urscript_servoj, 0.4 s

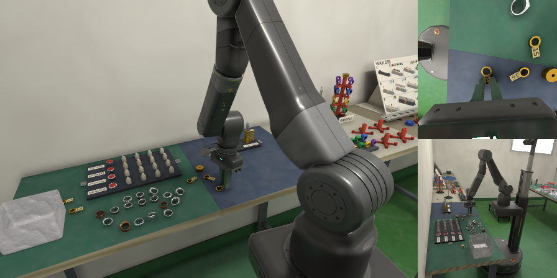R joints -20 48 105 11 27 78, 442 93 815, -4 8 -100, 93 37 0, 13. Torso joints 485. Base. Camera -218 316 1358, 86 -22 -47, -27 -96 -3
servoj([-0.3500, 0.8426, 1.8405, 0.1970, 0.4699, 1.3681])
rq_move(225)
set_torso([0.485])
set_base([0.000, 0.000, 0.0000])

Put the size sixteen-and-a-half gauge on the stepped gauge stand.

servoj([-0.3032, 0.7078, 1.8029, 0.1483, 0.6422, 1.3873])
rq_move(255)
